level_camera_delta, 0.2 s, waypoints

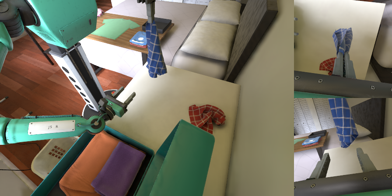R -125 477 412, 55 3 84, 84 0 -55, 61. L 3 238 614, 0 100 0, 55 -1 84, 2. Base. Camera 1450, -5 79 61, 100 6 0

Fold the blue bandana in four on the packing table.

L500500500500500500502
